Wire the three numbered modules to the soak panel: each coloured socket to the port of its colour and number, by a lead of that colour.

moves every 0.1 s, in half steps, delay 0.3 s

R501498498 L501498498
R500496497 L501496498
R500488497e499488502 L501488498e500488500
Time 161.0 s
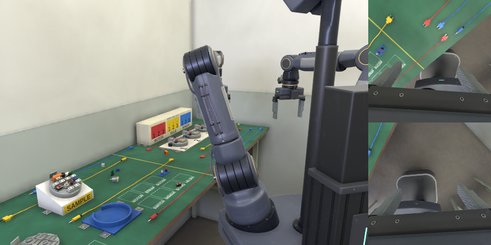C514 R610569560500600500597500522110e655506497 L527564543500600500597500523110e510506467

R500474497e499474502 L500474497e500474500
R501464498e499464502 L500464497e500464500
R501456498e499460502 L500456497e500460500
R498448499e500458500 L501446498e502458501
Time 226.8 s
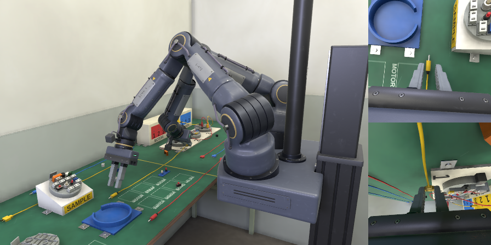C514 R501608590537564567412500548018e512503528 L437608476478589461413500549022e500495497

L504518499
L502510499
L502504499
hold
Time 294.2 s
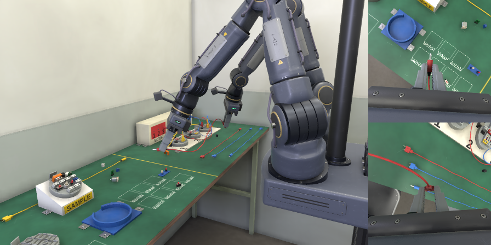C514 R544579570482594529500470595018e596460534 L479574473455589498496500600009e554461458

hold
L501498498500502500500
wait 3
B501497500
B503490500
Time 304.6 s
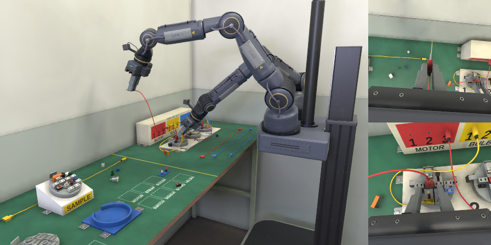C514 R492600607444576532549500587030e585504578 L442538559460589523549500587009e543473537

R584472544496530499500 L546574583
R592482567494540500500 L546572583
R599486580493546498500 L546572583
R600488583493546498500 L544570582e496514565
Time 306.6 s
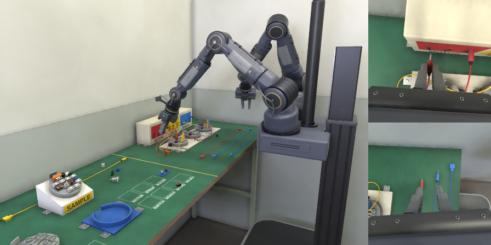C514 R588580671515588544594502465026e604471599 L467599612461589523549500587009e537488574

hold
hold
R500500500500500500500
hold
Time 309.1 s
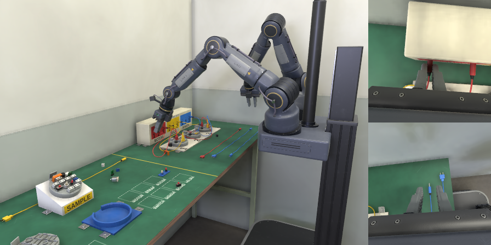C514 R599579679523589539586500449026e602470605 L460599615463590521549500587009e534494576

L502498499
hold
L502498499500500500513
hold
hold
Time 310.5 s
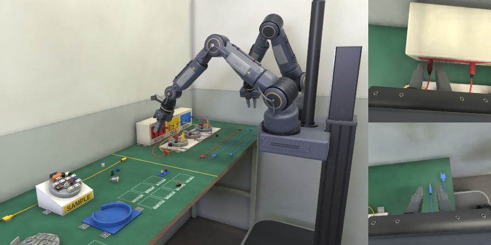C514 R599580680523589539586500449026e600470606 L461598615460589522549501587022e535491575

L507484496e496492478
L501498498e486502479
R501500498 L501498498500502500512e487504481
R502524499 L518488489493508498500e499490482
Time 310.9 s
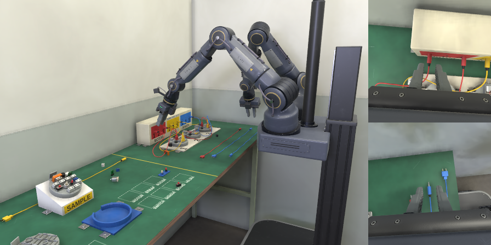C514 R599595680524589539586500449026e588478612 L465589613460589522549501587022e539484572

R501558502 L543476474482516494500e520472480
R501562502 L567480462471526493500
R504546499 L582496448460538490500
R501522498 L588506442453544487500
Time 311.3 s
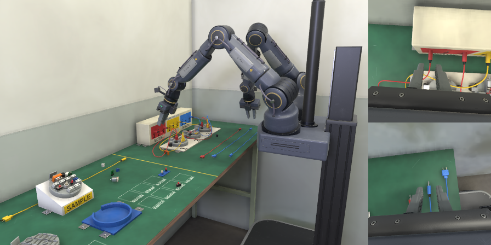C514 R599598680523589539586500449026e586479613 L467587611462590520553503585025e538483567

R502508499 L590512440451544486500
L590512441449544486500
L588510440449544486500
L590510440449546486500
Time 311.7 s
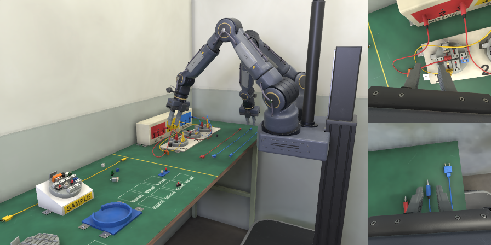C514 R599607680523589539586500449026e578487619 L485587600473596501575521562034e545476565

L589510438451546486500
L585508439451546486500
L586506441451544486500
L584506443451544488500
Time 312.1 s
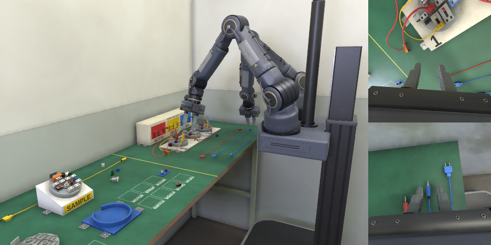C514 R599607680523589539586500449026e578487619 L504589587477594473593529523034e552473570

L581506444451544488500
L568516451456540489500
L553532459460536490500e507542566
L533548475469528492500e476558560
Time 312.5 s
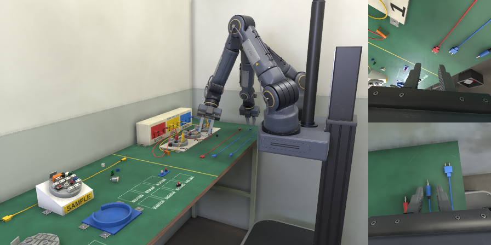C514 R599607680523589539586500449026e578487619 L522591574472581449596521481034e560472578

L515560488478520493500e455570551
L505554495484512496500e461564541
L501540498491508496500
R501498498 L502522499
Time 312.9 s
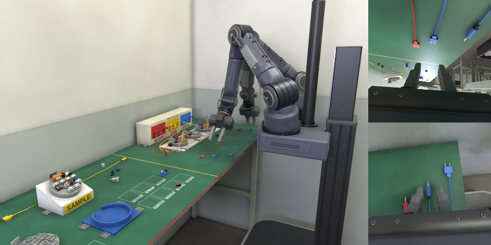C514 R599607680523589539586500449026e578487619 L531599567463568436588505454034e562480591

hold
L500500500500500500500
hold
hold
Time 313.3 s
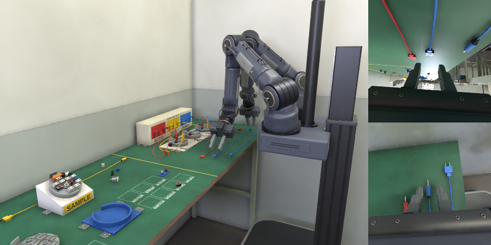C514 R599607680523589539586500449026e578487619 L532606566461564434586500449034e557491598

hold
hold
R499498498
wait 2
R498510501 L499510498e490510503
R498522499 L499522496e481522505
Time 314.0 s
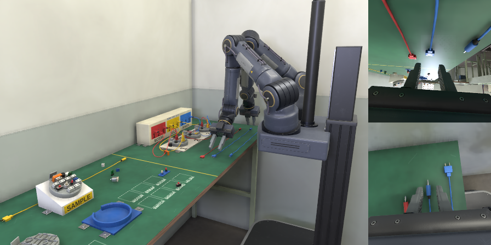C514 R599607680523589539586500449026e578487619 L531607566461564434586500449034e557491598

R498530499 L497530497e480530509
R498530499 L499530496500498500500e477530508
R500524500 L499524498e483524505
R502514499 L501516498e491516504
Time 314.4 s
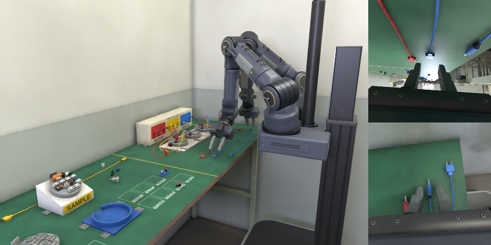C514 R598610680523589539586500449026e576489620 L531609566461564434586500449034e555493599

R501506498
hold
L502504499502500499500
R501502498500500500474 L502504499502500499466
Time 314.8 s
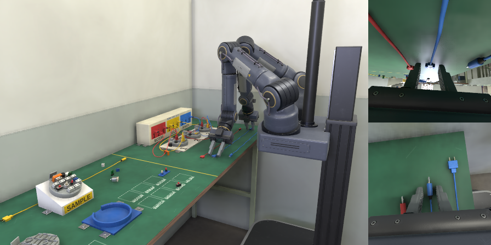C514 R598615680523589539586500449026e573494622 L531614566461564433586500450034e552498600

hold
hold
hold
hold
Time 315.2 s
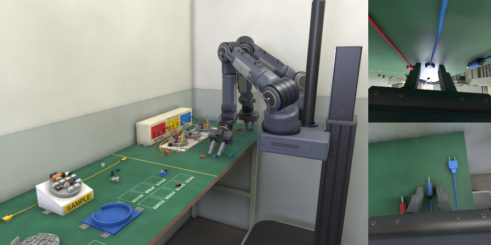C514 R598615680523589539586500449026e572494621 L531614566461564433586500450034e552499600

hold
hold
hold
hold
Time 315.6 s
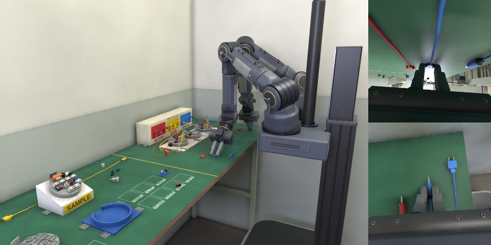C514 R598615679523589539586500449010e573494621 L531614566461564433586500450018e552499600

hold
R499490498 L500490500
R498472499 L502472501
R499444496 L505444503
R498424492 L506426507
R493412496500496500500 L505418511504496501500
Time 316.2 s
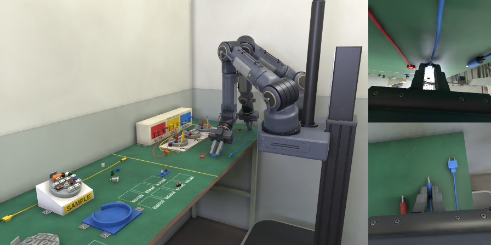C514 R598614679523589539586500449010e573493621 L531614566461564434586500450018e552498600

R482410503500488500500 L502424522511490503500
R465410515502476499500 L497438544524482506500
R445408529502464499500 L492452566538472511500
R435412536501456498500 L490466579545466513500
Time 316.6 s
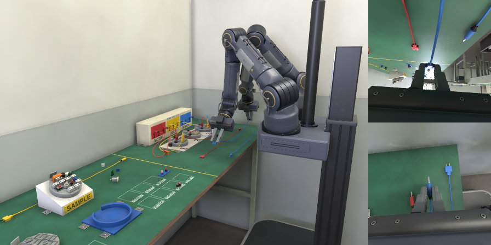C514 R596597679522589539587500451010e584481613 L531597568462566435587502451018e555484590

R426410540500450500500 L488470590551462514500
R426410540500448500500 L486472590553460513500
R426410540502448499500 L486472590553460513500
R425414538502448499500 L485474593553460515500
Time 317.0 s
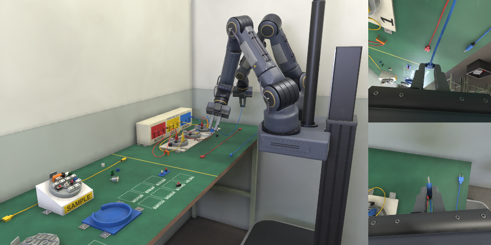C514 R583577685510589544597500478010e599470609 L529587584469580449595520475018e558473577

R423418539501448502500 L483476595553460515500
R427428538501450502500 L485484593553462513500
R427436538502450501500 L483494593553462515500
R425444536502448499500 L481500594555460515500
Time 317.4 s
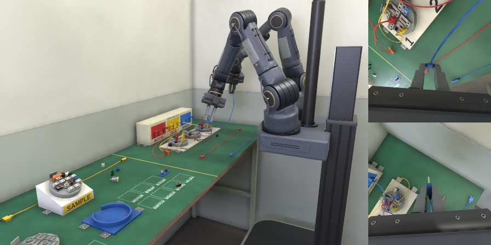C514 R567558693493589545599500517010e613461619 L526582604472593475593533516018e560468570

R426450534500448500500 L482502591553462515500
R424448534501448502500 L480502592553462515500
R428450533501448502500 L480504592553462515500
R432452532500450500500 L481508586551462514500
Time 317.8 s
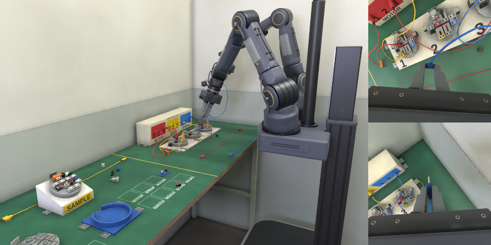C514 R550545702477589539585499553010e620458634 L522580624465594504579527554018e563468572

R439458528500456500500 L484514574547466513500
R455468518501468502500 L487532555534476510500
R475482508501480502500 L493548531520486507500
R488490501 L497564511
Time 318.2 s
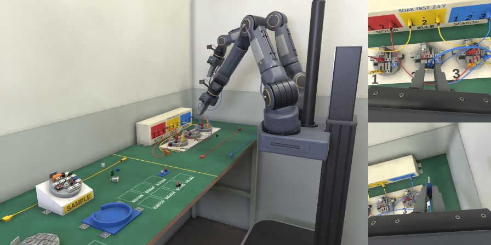C514 R536536709465589529563500578010e618461647 L518582642453585524560511579018e575472587

L500568500
L499556496501500502500
L501536496
L501516498
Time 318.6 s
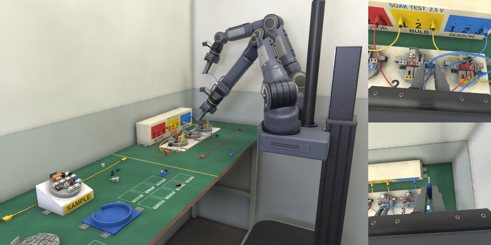C514 R530531712460589522549500587010e615464653 L516594651445577532550499587018e590486605

L501504498
hold
hold
hold
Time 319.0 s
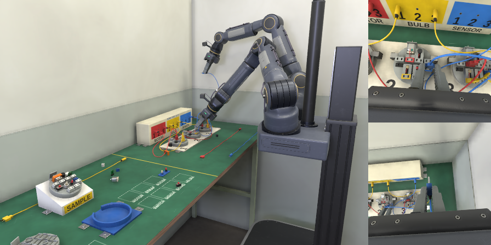C514 R530531712460589523549500587010e615464653 L516600650445577532550499587018e594495612

hold
R501498496 L500500494
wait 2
R501496496
hold
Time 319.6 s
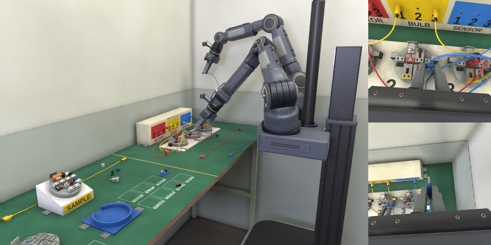C514 R529531712460589523549500587010e615464653 L516601650445577532550499587018e594495612

hold
L499502498
L499508498501498498500
L499512498
L499514498
L501514498
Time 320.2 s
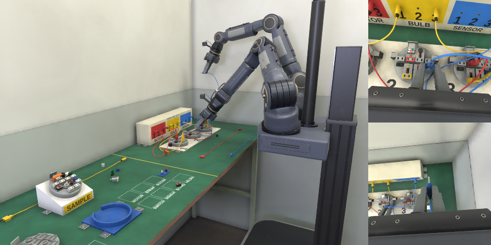C514 R529531711460589523549500587010e615464652 L516601650445577532550499587018e594495612

L501512498
L501512498
L501514498
R499500498
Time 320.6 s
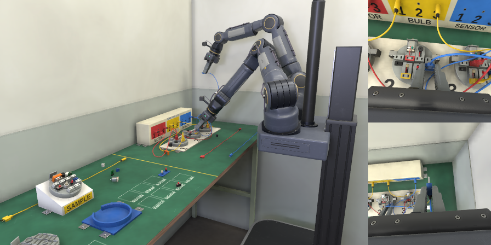C514 R529531711460589523549500587010e615464652 L515604650445577532549498587018e594498614

hold
hold
hold
L501518498
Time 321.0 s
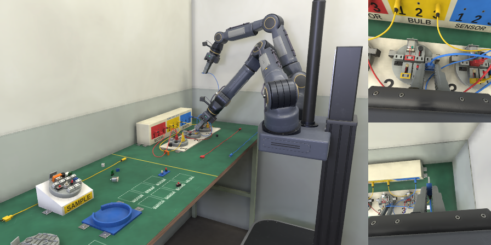C514 R530531711460589523549500587010e615464653 L515604650444577533549498587018e595499615

L503522497
L503524497
hold
L501506498
L501496498
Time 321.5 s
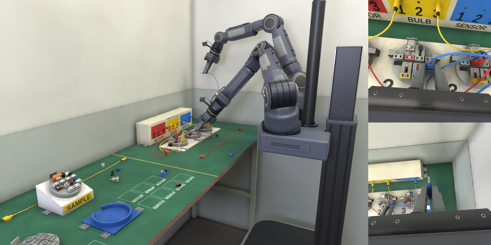C514 R530531711460589523549500587010e615464653 L515605650444576533549498587018e596501615

L501494498
hold
hold
hold
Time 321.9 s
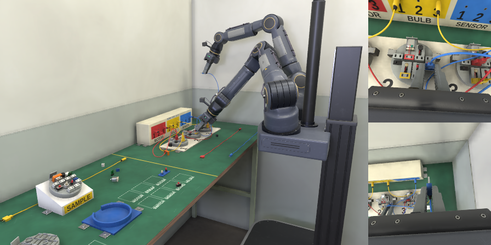C514 R529531712460589523549500587010e615464653 L515606650445577532549498587018e595500615

L501494498501500502512
hold
hold
hold
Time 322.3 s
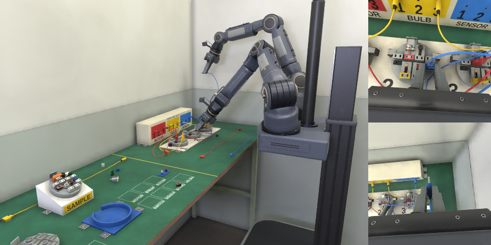C514 R529531712460589523549500587010e615464652 L515606650446578532549498587018e594499614

hold
hold
R499502496 L501498498
R495514489 L509490494
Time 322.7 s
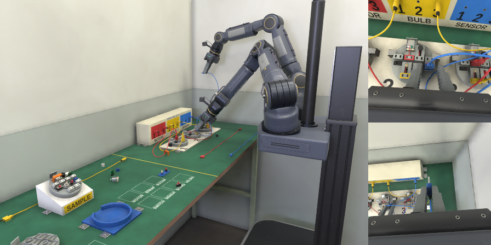C514 R530531711460589523549500587010e615463652 L515605650445577532549498587030e594499614

R489532480 L519480487
R479558466 L532464479
R472580456 L541452473
R468596448 L545446468498502499500
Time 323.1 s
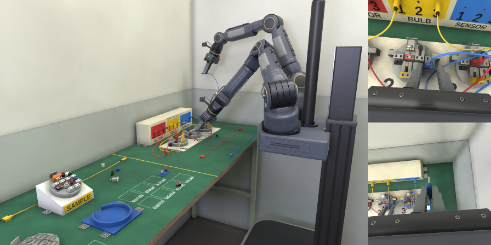C514 R529533711460589522549500587010e615464652 L516604650445577532549499587030e595498614

R465600445 L539448461493504498504
R463602444 L518458450482512494500
R463602446 L494470437471522491500
R464600449 L468482426460530488500
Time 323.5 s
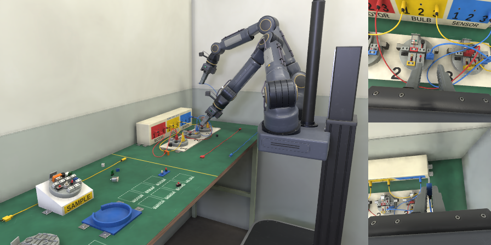C514 R523549703460589523549500587010e607466650 L524595645445577532549499587030e602488607

R469598450 L454488419451536486500
R472588462 L447486417448538484500
R476584473 L446484411446540483500
R484574488 L448486410446540483500
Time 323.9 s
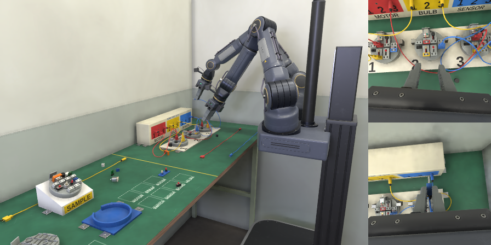C514 R515572691460589523549500587010e594474647 L524588632455586522562513577034e582472589

R489564499 L448488410444540484500
R493546504 L448488410445540485500
R495530503 L445486409445542485500
R498514501 L446484411447540485500
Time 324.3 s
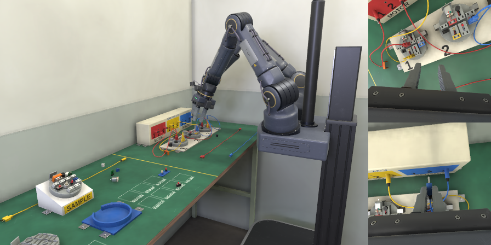C514 R510589685460589523549500587010e582484646 L513586616467594501581528552034e555471569

R502504499 L444482411447538485500
L442480412445540485500
L442480414445540485500
L443480418447538485500
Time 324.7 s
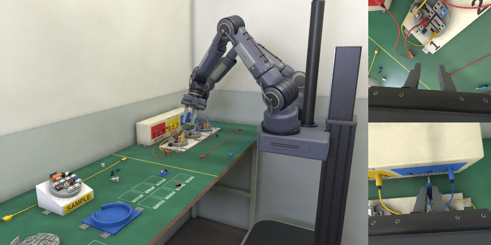C514 R508599686460589523549500587010e578489648 L500582594474591468595530507034e547475565

L446480421451536486500
L460484442463528491500
L474490463476520494500
L487494481487510497500
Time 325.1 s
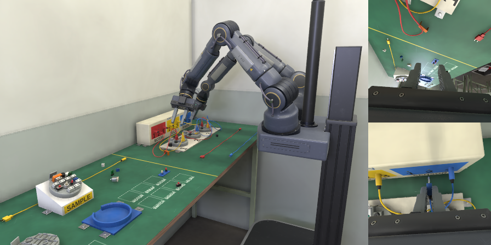C514 R508599686460589523549500587010e579489648 L487578575471576441594513470034e542479567

hold
L502498499
hold
hold
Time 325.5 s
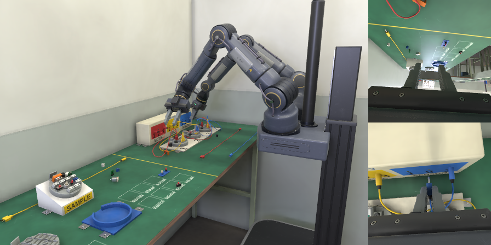C514 R508599686460589523549500587010e579489648 L480576566465565432589500454034e540481568

hold
R502498501
L504498501
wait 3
R497498503
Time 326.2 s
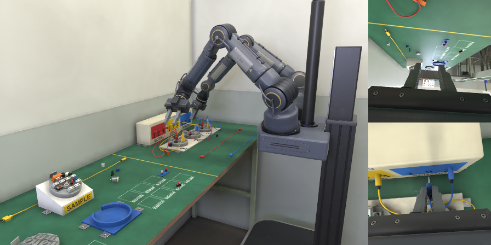C514 R508599686460589523549500587010e579489648 L480576566465564432589500454034e540481568

R493498506500498500500
R490498509
R486498510
R486498510
R484498510
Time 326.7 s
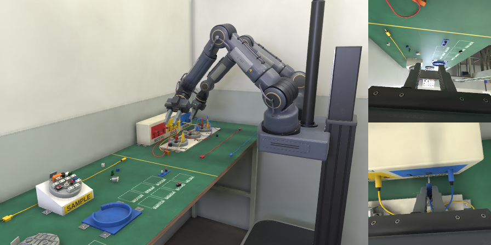C514 R507599687460589522549500587010e578489648 L480576566465564432589500454034e540481568

R482496511
R477496514
R477496514
R475496515
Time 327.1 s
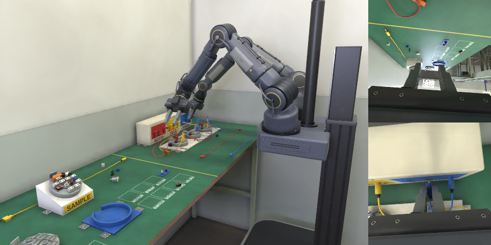C514 R504599689461589522548500588010e577491650 L480576566465564432589500454034e540481568

R481496513
R484496510
R493496506
R502498499
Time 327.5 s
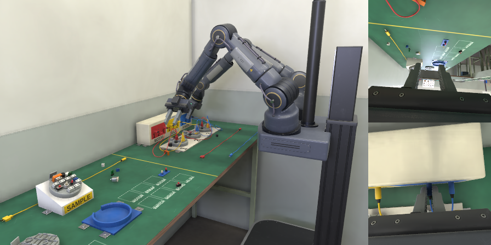C514 R502599690462590521548500588010e576494651 L481576566465564432589500454034e540482568

R504498499
L504498499
hold
hold
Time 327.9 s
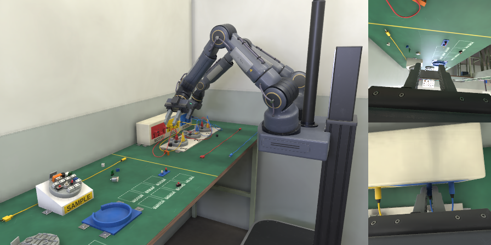C514 R502599690461590522548500587010e576493650 L480576566465564432589500454034e540482569

hold
hold
R504496499
hold
L502498499
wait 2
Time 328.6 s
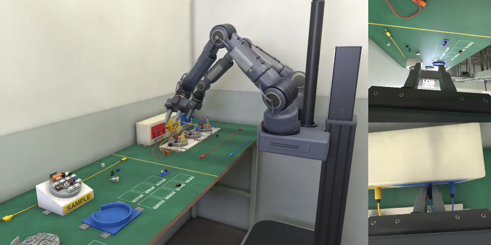C514 R502599690460589522548500588010e576493650 L480576566465564432589500454034e540481568

R506496498500500500512
hold
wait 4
R504494499 L496500491
R507482496 L490498476
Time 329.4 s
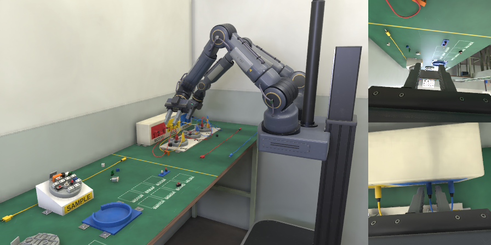C514 R503598690460589522548500588022e577492650 L480576566465564432589500454034e540481568

R514462490 L478498456
R523442484500502500500 L465498437
R527438476500510500504e523456453 L463498431
R527446468500524500500 L474498447
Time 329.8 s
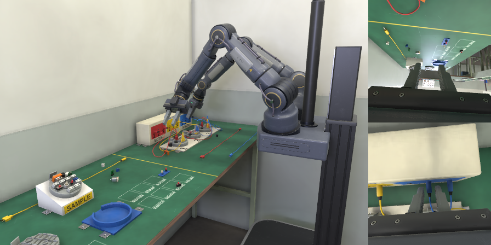C514 R504596690460589522548500588022e578491650 L478576563465564432589500454034e540481567

R526462456500542500500 L483498467
R526480448500558500500 L495498487
R524488442500568500500
R525488438502570499500
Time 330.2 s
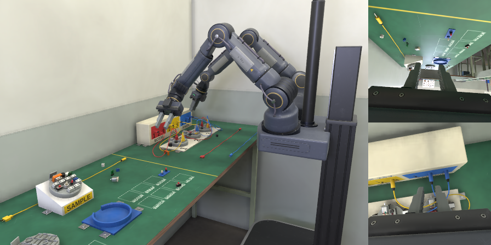C514 R509584684463589527559500581025e583482640 L471576550465564432589500454034e537481561

R525490436502572499500
R525492438500572500500
R525492438500572500500
R527492437500570500500
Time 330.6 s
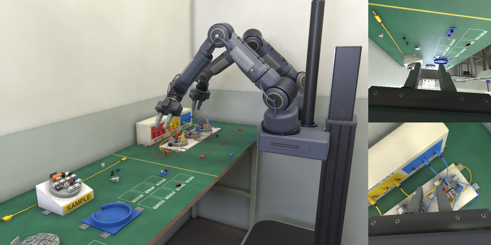C514 R514581671481589542591500542026e580486611 L471576549465564432589500454034e537481560

R527492435500570500500
R525492438498566501500
R521494447498556501500
R517496461500540500500
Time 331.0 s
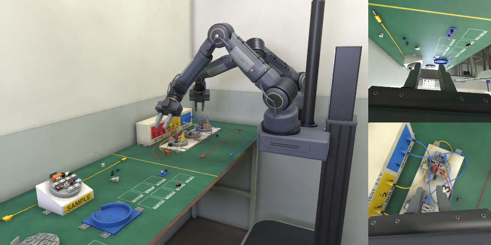C514 R519579656505589546599500490026e579497593 L471576550465564432589500454034e537481560

R511496479500524500500
hold
hold
hold
